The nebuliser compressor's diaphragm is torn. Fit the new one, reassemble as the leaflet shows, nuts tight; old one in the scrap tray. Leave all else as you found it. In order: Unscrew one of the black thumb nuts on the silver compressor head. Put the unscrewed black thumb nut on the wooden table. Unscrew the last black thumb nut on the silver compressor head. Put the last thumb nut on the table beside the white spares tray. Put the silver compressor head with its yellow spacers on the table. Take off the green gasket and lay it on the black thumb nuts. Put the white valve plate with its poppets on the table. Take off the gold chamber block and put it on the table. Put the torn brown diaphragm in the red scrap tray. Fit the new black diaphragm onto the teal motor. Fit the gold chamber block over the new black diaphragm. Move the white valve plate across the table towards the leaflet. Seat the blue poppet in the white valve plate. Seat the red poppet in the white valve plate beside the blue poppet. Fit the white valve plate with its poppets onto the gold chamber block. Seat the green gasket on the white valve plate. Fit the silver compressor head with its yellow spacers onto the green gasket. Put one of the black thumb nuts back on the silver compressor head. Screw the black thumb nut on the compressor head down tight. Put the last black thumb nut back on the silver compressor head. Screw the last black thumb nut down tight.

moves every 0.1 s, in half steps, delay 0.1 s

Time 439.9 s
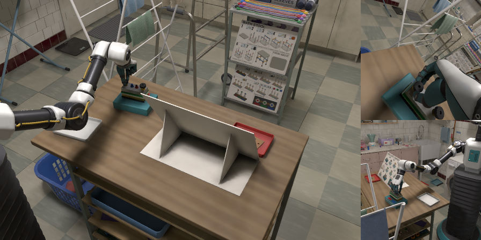C541 R437715568500600499511501599021t514529624i523564625m506564625r490540565l479539558e401691477

R498496498500616498500t505522493i498489497m499487495r500500497
R498496498500618498500r500500497l500500498
R498496498498614498500r500500497l500500498
R498496498498596498500m500489496r500500497l500500498
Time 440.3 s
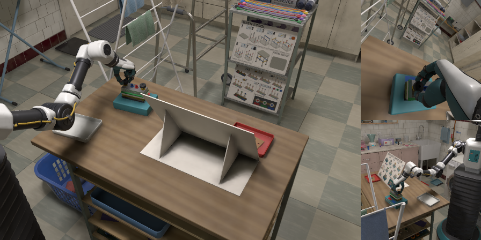C541 R437715568499600500579500561018t513530624i524563625m505563625r491540561l479539555e388693483

R498494496498556498500
R498496496500520498500t508522492m500488495r499501498l500501498
hold
hold
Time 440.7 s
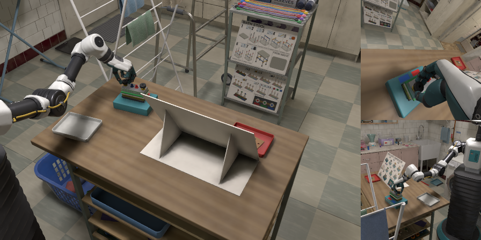C541 R437715569500600500598500521018t511530624i524562625m506563625r490540558l479540553e383685490

Rt508519494i498492497m500490496r500501499l500501499
Rt503508498i499496499m500496498
Rt499499500i500501500m500501500r500500501l500500501
Rt499497500i500503500m500503500r500499501l500499501
Rt500496500i500504500m500504500
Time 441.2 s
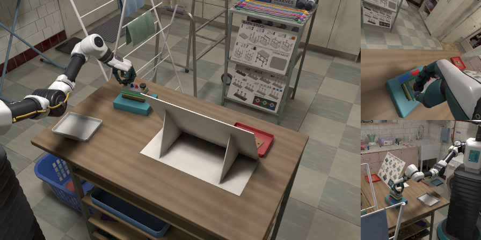C541 R437715568500600500598500521020t512529624i525563625m506564625r490541557l478541552e382685490

Rt502493500i499507500m500507500r500500502l501499502
R498494498t503495501i499506500m500505500r500500504l501498503
Rm500505500r500499504l501499505
Rr500498503l500500504
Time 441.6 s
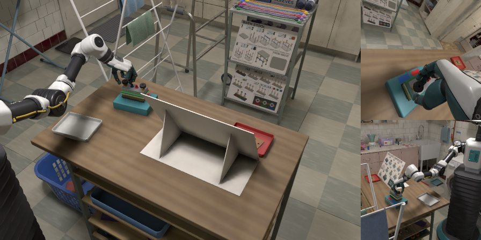C541 R437715568500600500598500521033t513522624i524570625m506570625r490540560l479539554e383685490

Rt501501500r500500502
Rr500500502l500500502
hold
R498492498t501496500i500504500m500504500r500500502
R496476496t501487500i500513500m500515500
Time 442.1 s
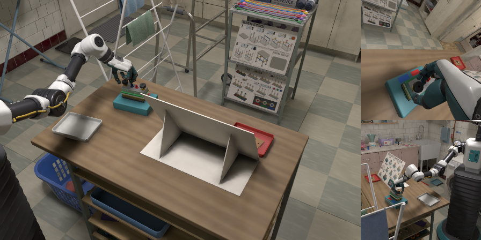C541 R437715568500600500598500521035t514522624i524571625m506572625r490539564l479539559e383685490

R490454495m500515500r500501501
R471432492m500508500r500501501
R451420488m499500500
R437414485m500498500
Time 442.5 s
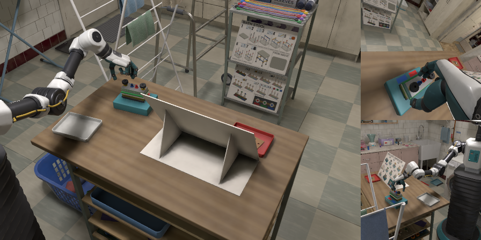C541 R435708568500600500598500521060t515510624i524584625m506587625r490540566l479539559e382684491

R435416485
R443426486
R457444489
R475468492
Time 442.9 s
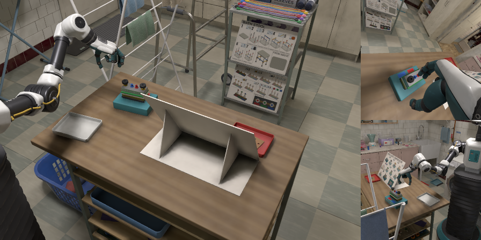C541 R423692565501600501598499521060t515509624i524584625m506585625r490540566l479539559e375682493

R490484495
hold
R498496498
hold
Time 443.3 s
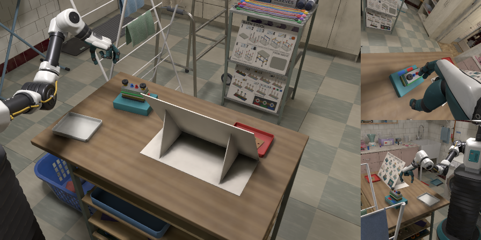C541 R420688564500600500598500521060t515509624i524584625m506585625r490540566l479539559e374681494

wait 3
R498498500
hold
R498496498
hold
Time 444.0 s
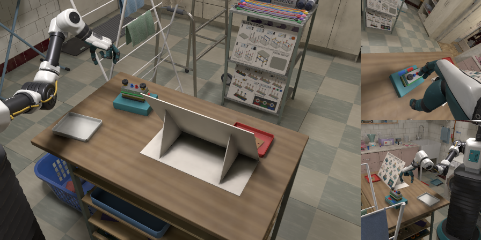C541 R420688565500600500598500521060t515509624i524584625m506585625r490540566l479539559e374680494

hold
hold
hold
hold
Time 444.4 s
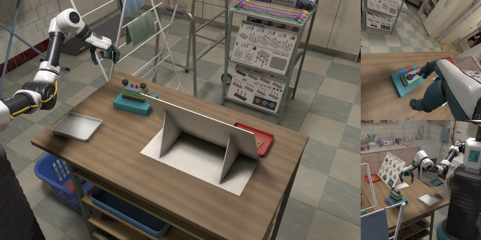C541 R420688565500600500598500521060t515509624i524584625m506585625r490540566l479539559e374681494

hold
hold
hold
hold
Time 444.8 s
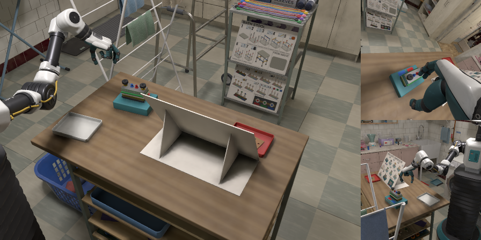C541 R420688565500600500598500521060t515509624i524584625m506585625r490540566l479539559e374681494

done
